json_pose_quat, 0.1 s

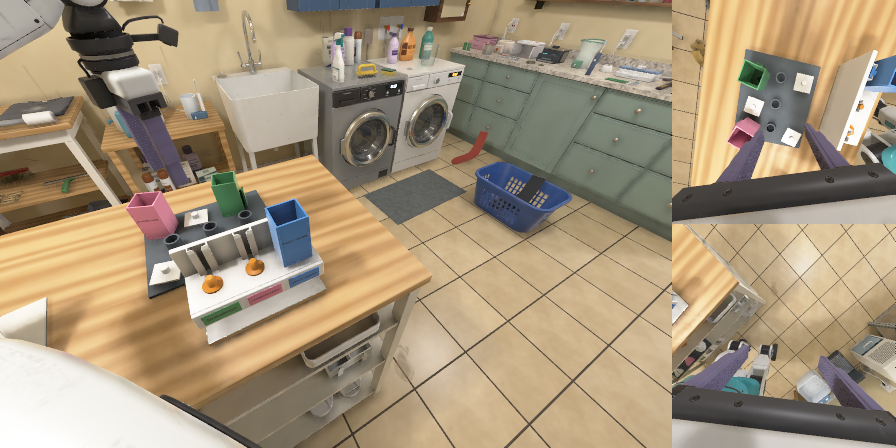R 359 -256 323, 0 0 -100, 0 -100 0, 128. L 410 479 214, 0 -1 -100, -27 -96 1, 74. Head 23 43. Camera 146 32 467, 67 28 -68, 39 -92 0
{"right": {"position": [0.359, -0.256, 0.323], "rotation": [0.000, -1.000, 0.000, 0.000], "gripper": 0.128}, "left": {"position": [0.410, 0.479, 0.214], "rotation": [0.004, 0.991, -0.137, -0.001], "gripper": 0.074}, "head": [0.398, 0.752]}

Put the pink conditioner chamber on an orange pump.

{"left": {"position": [0.409, 0.510, 0.209], "rotation": [0.002, 0.977, -0.214, 0.000], "gripper": 0.077}, "head": [0.399, 0.752]}
